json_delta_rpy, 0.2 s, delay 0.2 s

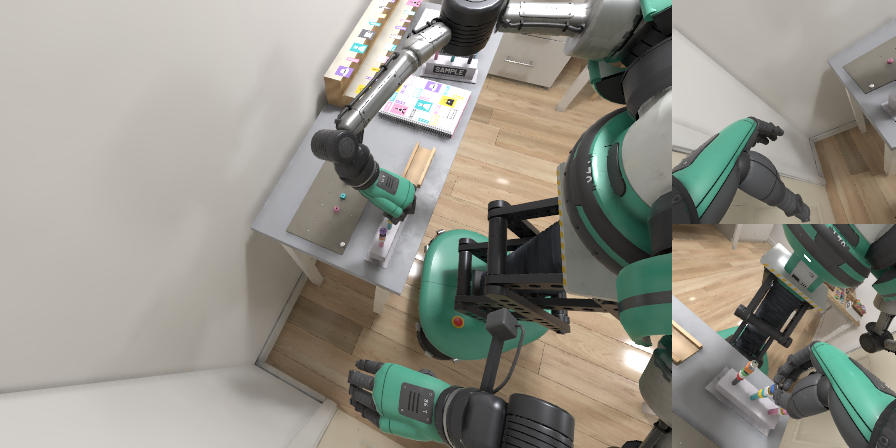R 404 34 962, 0 0 -100, -100 9 0, 4, tips 15 37 124, 23 57 125, 7 54 125, -10 40 63, -21 39 57. L 356 348 1016, 0 0 -100, -100 0 0, 96, tips 15 12 123, 21 -106 124, 4 -106 125, -13 -107 122, -28 -104 102. Base. Camera 405 320 1537, 17 -36 -92, -97 -22 -10

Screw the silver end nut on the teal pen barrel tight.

{"right": {"position": {"x": -0.2, "y": -0.3, "z": -0.4}, "rotation": {"roll": 0.1, "pitch": 0.0, "yaw": -23.6}, "grip": 0.00, "ring": {"ring_x": 0.1, "ring_y": -0.1, "ring_z": -2.5}, "little": {"little_x": -0.2, "little_y": -0.1, "little_z": -1.2}}}
